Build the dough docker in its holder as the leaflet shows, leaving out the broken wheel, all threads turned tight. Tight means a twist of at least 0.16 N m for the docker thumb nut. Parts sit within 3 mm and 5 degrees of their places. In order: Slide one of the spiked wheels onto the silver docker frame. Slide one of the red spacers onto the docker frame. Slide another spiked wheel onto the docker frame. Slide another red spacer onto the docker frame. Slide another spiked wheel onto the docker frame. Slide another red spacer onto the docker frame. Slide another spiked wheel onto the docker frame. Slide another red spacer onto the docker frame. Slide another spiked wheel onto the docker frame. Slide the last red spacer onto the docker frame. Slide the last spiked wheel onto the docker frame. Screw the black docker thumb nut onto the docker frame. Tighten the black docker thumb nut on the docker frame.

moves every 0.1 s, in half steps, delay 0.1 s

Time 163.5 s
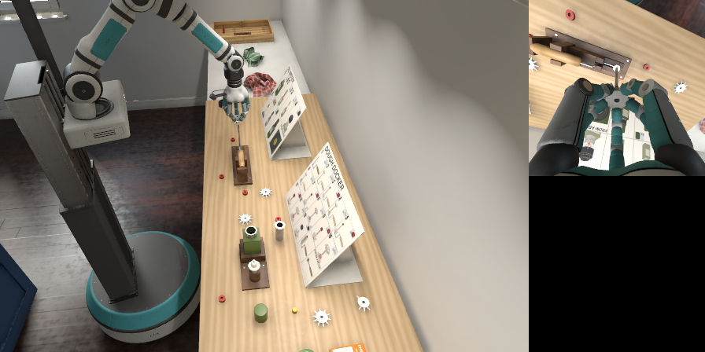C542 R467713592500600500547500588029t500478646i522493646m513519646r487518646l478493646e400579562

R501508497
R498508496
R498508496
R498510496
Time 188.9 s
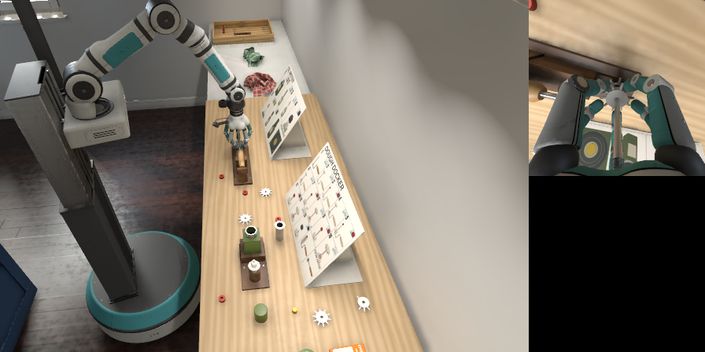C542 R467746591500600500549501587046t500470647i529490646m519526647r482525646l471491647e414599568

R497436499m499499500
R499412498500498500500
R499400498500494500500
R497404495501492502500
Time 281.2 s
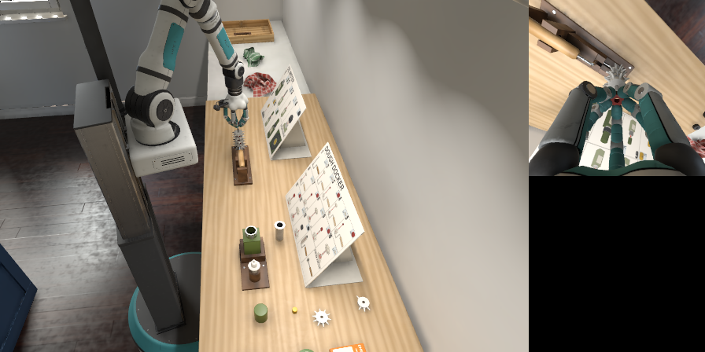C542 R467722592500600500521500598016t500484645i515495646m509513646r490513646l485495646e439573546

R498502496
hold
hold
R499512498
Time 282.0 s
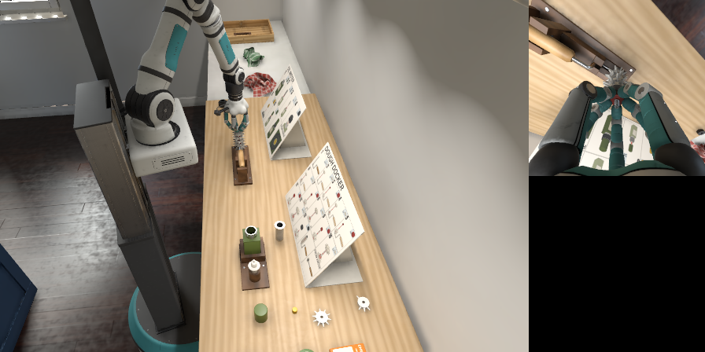C542 R467728592500600500521500598018t500483646i516494646m510513646r490514646l484495646e441576549

Rt500499500m500500499r500501500
Rt500499500i501500500m500501500r499500500l499500500
Rt500497500i503499500m502503500r498502500l497499500
Rt500496499i504498499m503504499r497504499l495498499
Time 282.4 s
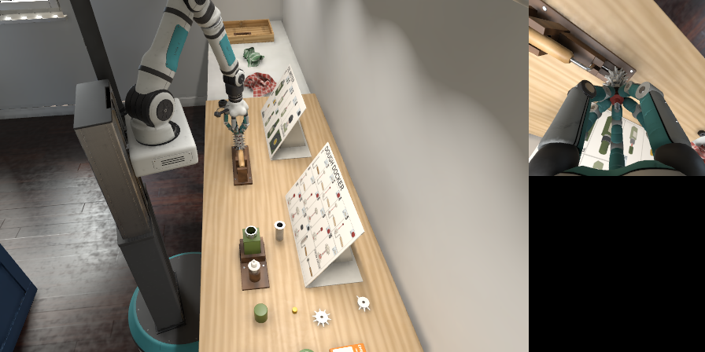C542 R467729592500600500521500598021t500482646i517494647m511515646r489515647l483495646e442577550

Rt500497500i504499500m503503500l495498500
Rt500498500i503499500m502503500r498503500
R499494498t500497501i503499501m502503501r498503501l497499501
R499480498t500494501i506498501m503505501r497505501l494498501
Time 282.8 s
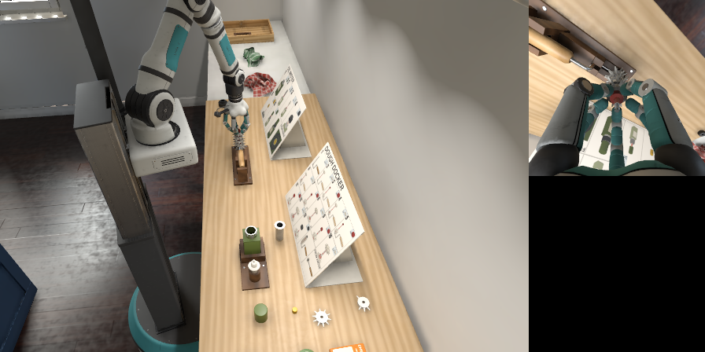C542 R467729592500600500521500598029t500478646i521493646m513518646r486519646l478493646e442577550

R498464496t500491501i509498501m505507501r495507501l492497501
R499444494t500489500i511497500m506509500r494509500l490496500
R503432488t500490500i510497500m506508500r494508500l490497500
R512438464
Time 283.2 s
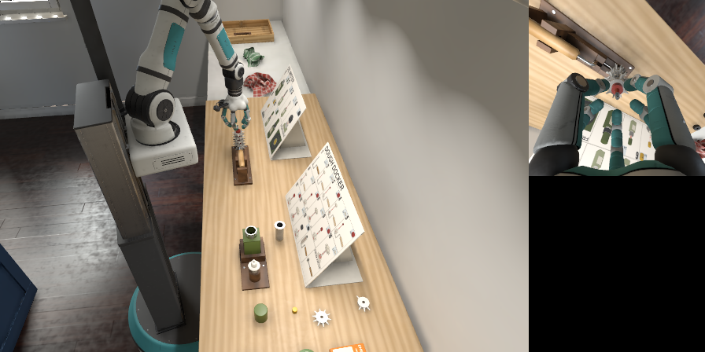C542 R467720591500600500521500598049t500467646i531490647m519526647r481526647l470490647e439573545

R520452435l496499500
R530472413
R535488400
R535496395
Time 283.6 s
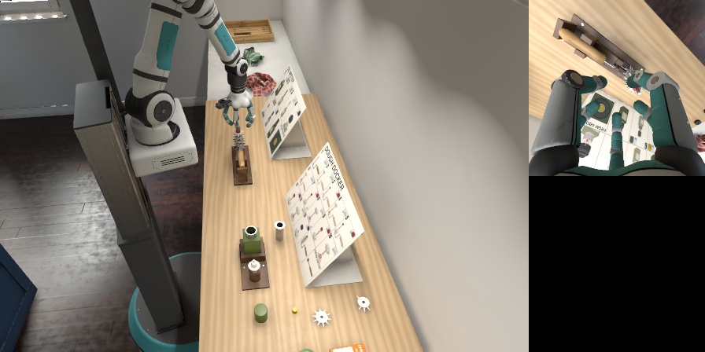C542 R473712577500600500521500598059t500463646i536488647m522530647r478530647l464489647e436565533

R535498395
R536498397
R537498394
R537498394
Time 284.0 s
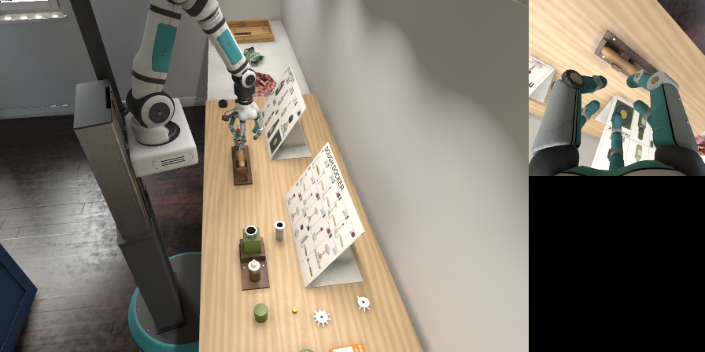C542 R481711554500600501521499598059t500463646i536488647m522530647r478530647l464489647e438562523

R537500394
R537500394
R537500394
R537498394
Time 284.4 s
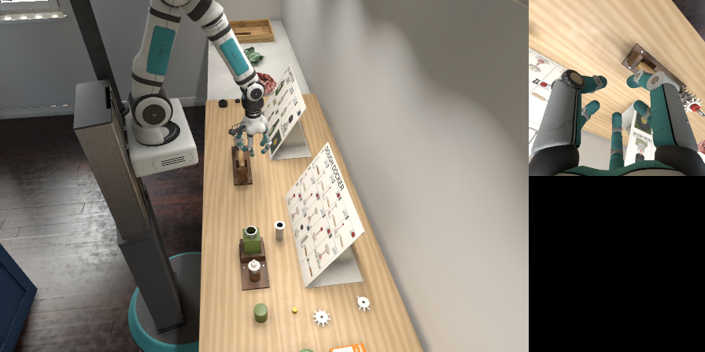C542 R489711532500600501521499598059t500463646i536488647m522530647r478530647l464489647e441561513

R537498394
R537500394
R537500394
R537500394
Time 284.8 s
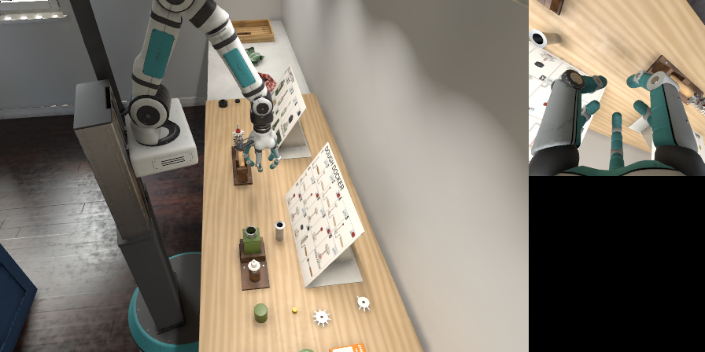C542 R497711509500600501521499598059t500463646i536488647m522530647r478530647l464489647e444561505

R537500394
R537500394
R538498396
R538500396
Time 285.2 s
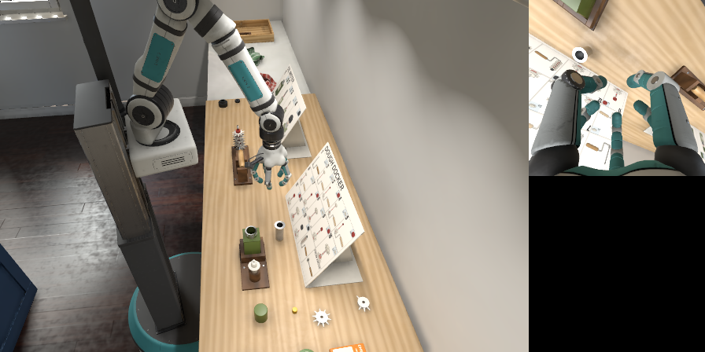C542 R505711487500600501521499598059t500463646i536488647m522530647r478530647l464489647e449563496

R537500394
R537498394
R538498396
R536500397
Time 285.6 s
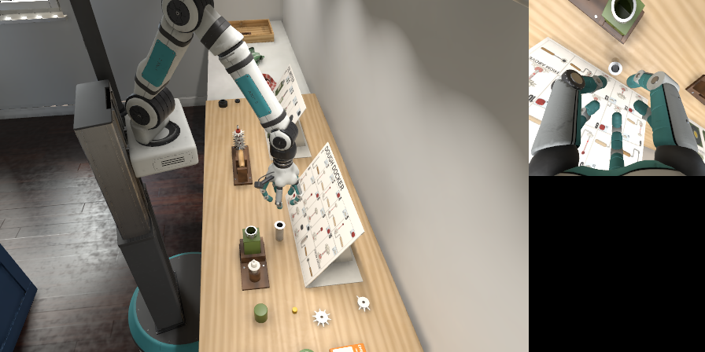C542 R513711464500600501521499598059t500463646i536488647m522530647r478530647l464489647e454567486

R536500397
R536498397
R536498397
R534498398
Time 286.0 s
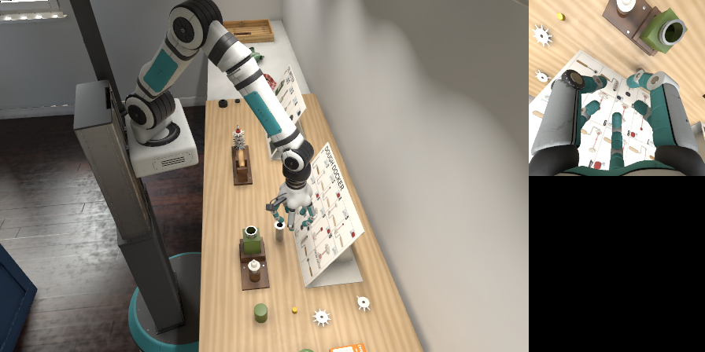C542 R521711442500600501521499598059t500463646i536488647m522530647r478530647l464489647e459574475

R534498398
R534500398
R534504398
R533514401
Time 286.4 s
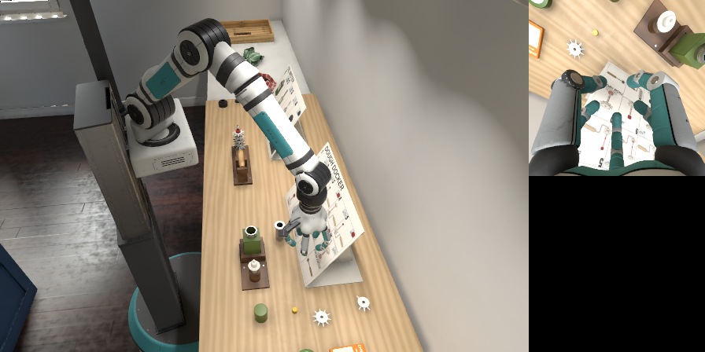C542 R529712419499600501521499598059t500463646i536488647m522530647r478530647l464489647e464583464

R533528405
R530546413
R525562422
R520578440
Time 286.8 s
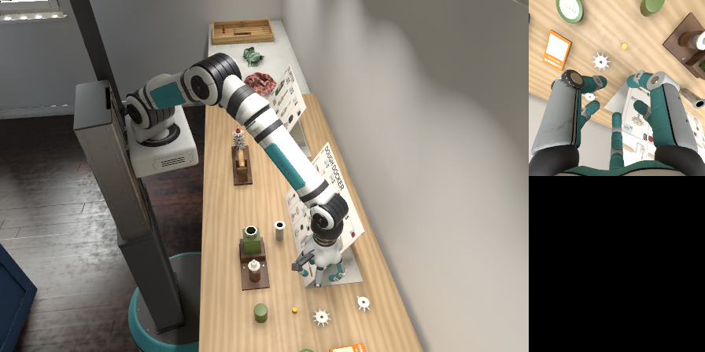C542 R537720399499600501521499598059t500463646i536488647m522530647r478530647l464489647e470598453

R516590455
R511594471
R503592483
R499572494
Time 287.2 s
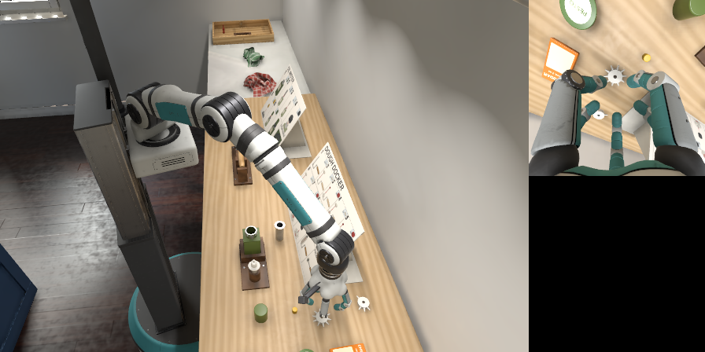C542 R540740389499600501521499598059t500463646i536488647m522530647r478530647l464489647e475619445

R500546500
R498520501
hold
hold
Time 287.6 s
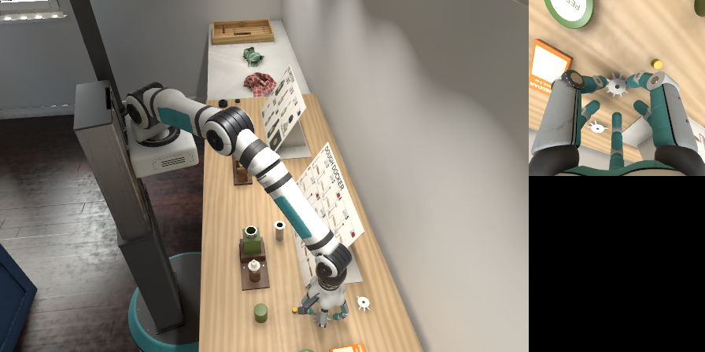C542 R540749389500600500521500598059t500463646i536488647m522530647r478530647l464489647e477628443

hold
R499498503
hold
hold
R498496505
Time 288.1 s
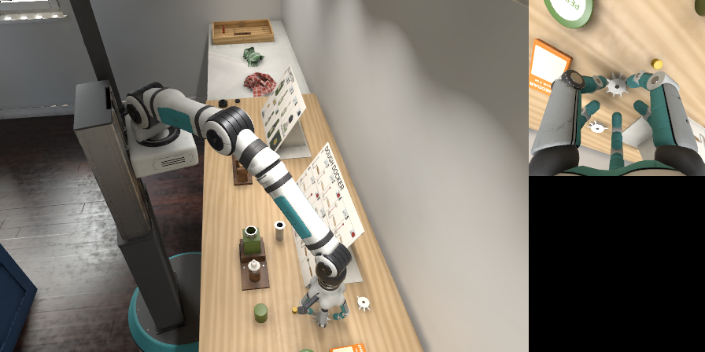C542 R540749389500600500521500598059t500463646i536488647m522530647r478530647l464489647e477628443

hold
hold
hold
R496512502t500502500i496501500m498498500r502497500l503501500
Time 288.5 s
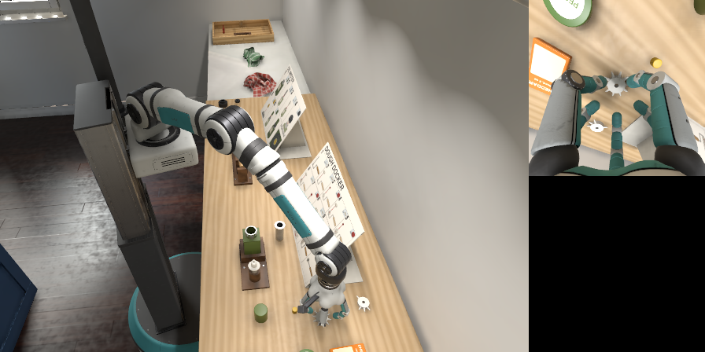C542 R541749389500600500521500598059t500463646i536488647m522530647r478530647l464489647e477627444

R496526502t500501500i498501499m499499499r501499499l502500499
R496536502t500504499i493502498m496494498r504494498l507502498
R498538501t500501500i498501500m499499500r501499500l501500500
R498532501
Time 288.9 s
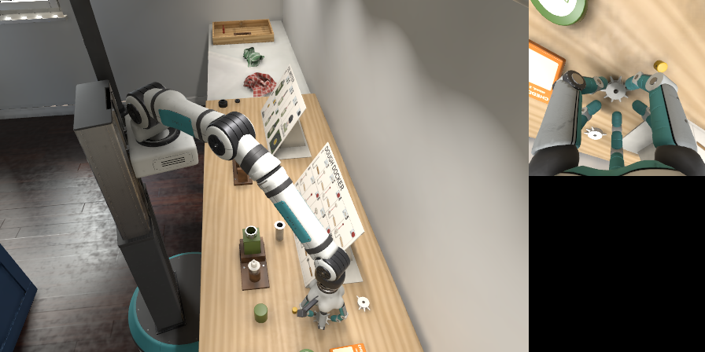C542 R540755389499600500521500598052t500465646i531490646m519527646r480527646l468490646e477632443

R497522504t500504499i495502499m498496499r503496499l504502499
R498510501t500500501i499500500m500500501r500500501l500500501
R498504501t500503500i497501500m498497500r502497500l503501500
Rt500505501i495502501m497496501r503496501l505501501
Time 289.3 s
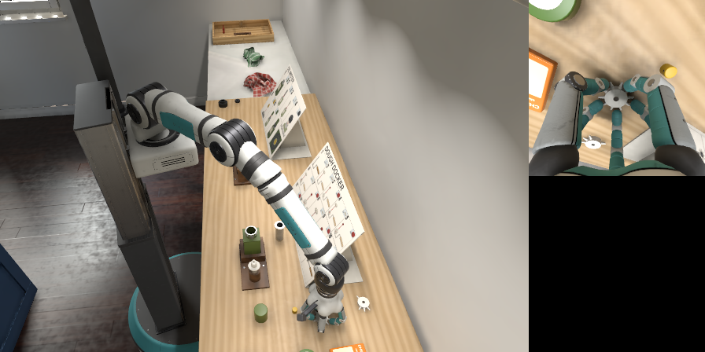C542 R541760389500600500521500598049t500467646i529491646m519526646r481526646l469490646e478636443

R496498502t500509500i491503500m495493500r505493500l509503500
Rt500511500i489503500m494491500r506491500l511504500
Rt500510500i495502500m497496500r503496500l507502500
Rt500505500i494502500m497495500r504495500l506502500
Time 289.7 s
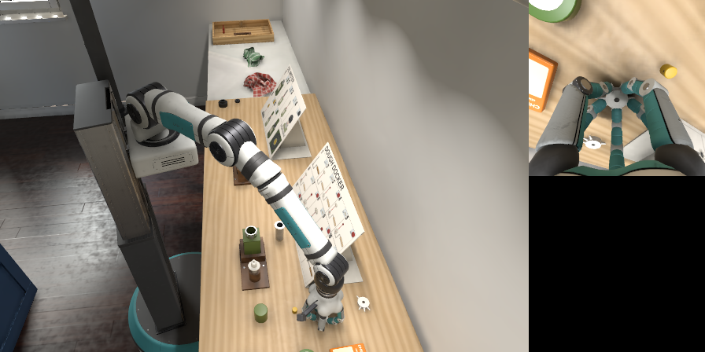C542 R540759389500600500521500598033t500476647i523492648m515520647r485520647l476492648e478637443

Rt500502499i495501498m497497498r503496498l505501498
Rt500507496i488503494m493491495r506491495l511503494
Rt500511494i482505491m490486491r510486491l517505491
Rt500514493i480506489m489484490r511484490l519506489
Rt500513494
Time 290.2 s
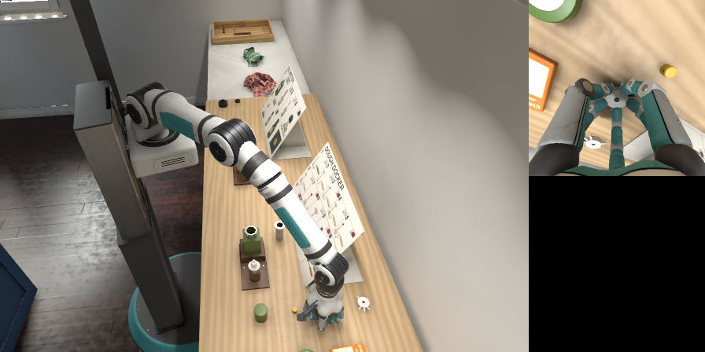C542 R540760389500600500521500598029t500478647i522493647m513519647r487518647l478493647e478636443

Rt500512494l518506490
Ri482506490
hold
R497498504
R497482504
R497462504
R496430506
R492408517
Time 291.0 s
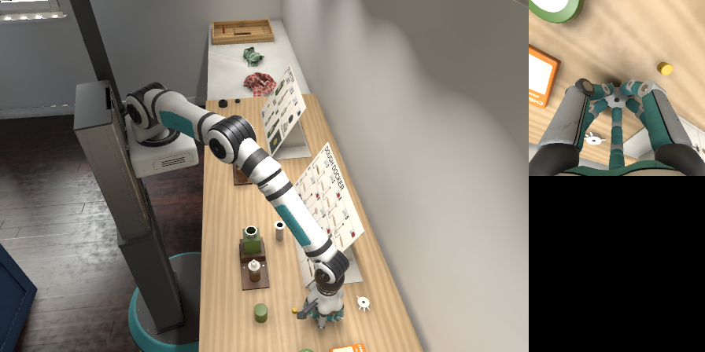C542 R540756390500600500521500598029t500478647i521493647m513519647r487518647l478493647e478633443

R487400533
R478406552
R473420570
R467438586
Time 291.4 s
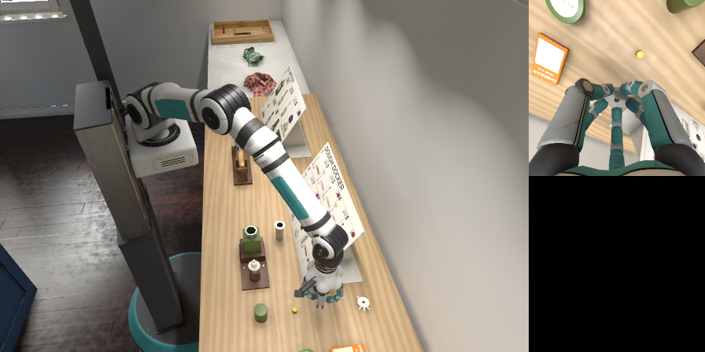C542 R538736396500600500521500598029t500478646i521493647m513519647r487518647l478493647e475612448

R463458597
R462472602
R462482604
R461486605
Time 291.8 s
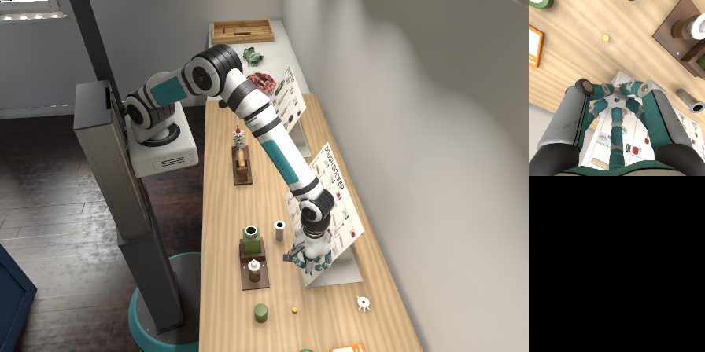C542 R531726416500600500521500598029t500478646i521493647m513519647r487518647l478493647e470593459

R461488605
R461488605
R461490605
R461490605
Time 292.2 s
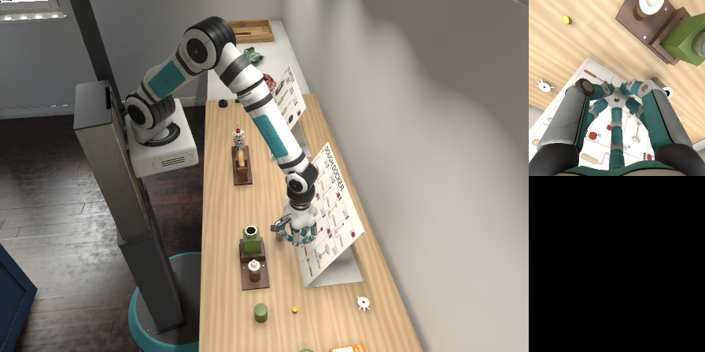C542 R523724439500600500521500598029t500478646i521493647m513519647r487518647l478493647e466582470

R461488605
R461488605
R460488603i481505490m490485491l518505491
R460490603
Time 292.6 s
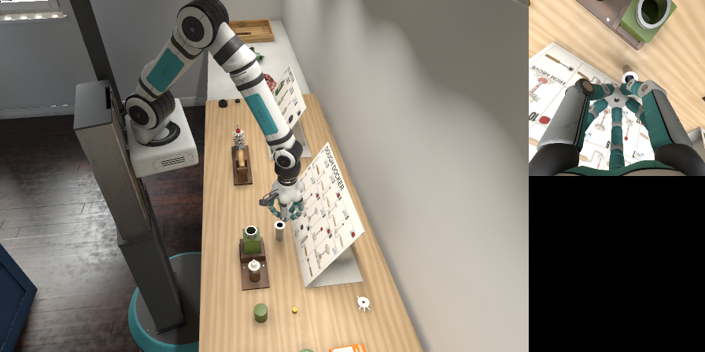C542 R514722462500600499521501598029t500478646i521493647m513519647r487518647l478493647e462574481

R460490603
R461490605
R461488605
R462488602
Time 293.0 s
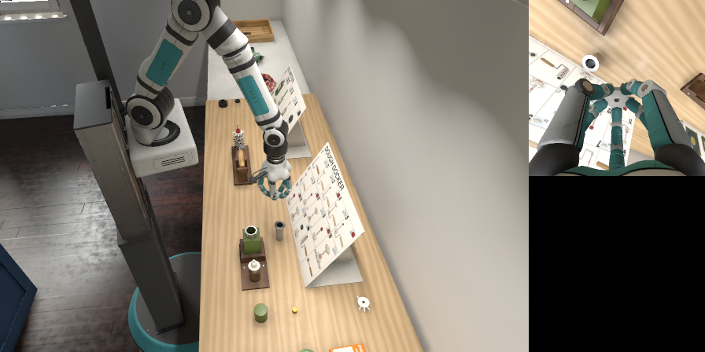C542 R506720485500600499521501598029t500478647i521493647m513519647r487518647l478493647e457568493

R462490602
R462490602
R462490602
R462488604
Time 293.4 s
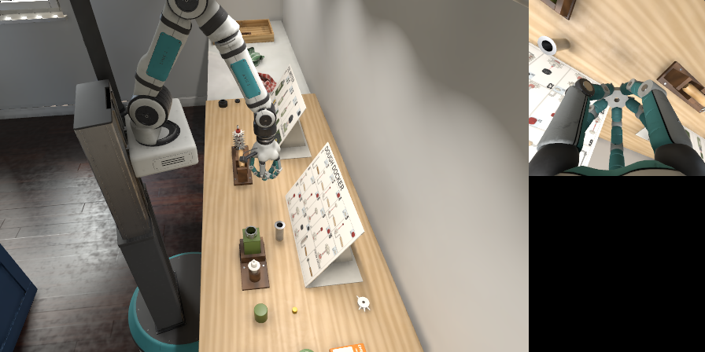C542 R498718507500600499521501598029t500478647i521493647m513519647r487518647l478493647e451565504

R462488604
R462488602
R462490602
R462490604
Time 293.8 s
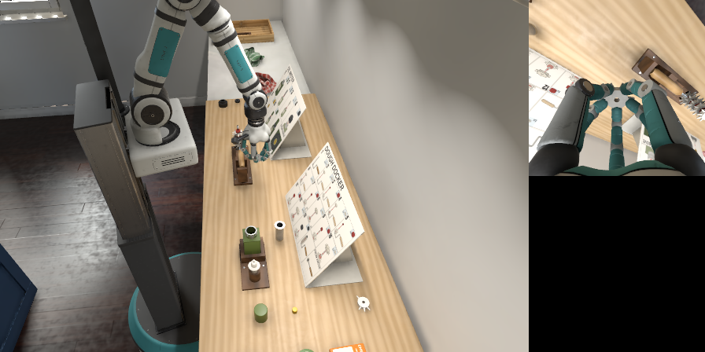C542 R489716530500600499521501598029t500478647i521493647m513519647r487518647l478493647e445563513

R462488604
R462488604
R464488603
R464490603
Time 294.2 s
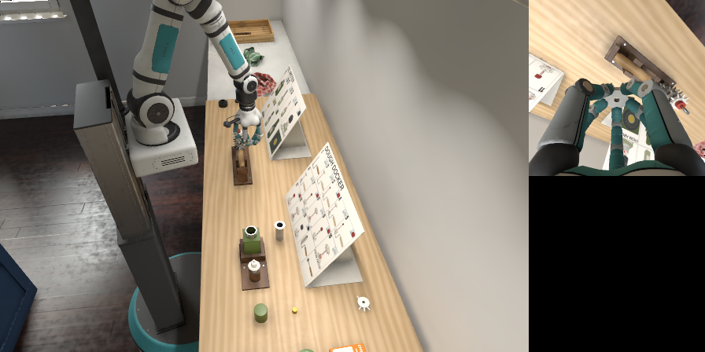C542 R481714553501600499521501598029t500478647i521493647m513519647r487518647l478493647e440563522

R464490603
R464492603
R464492598
R465494591
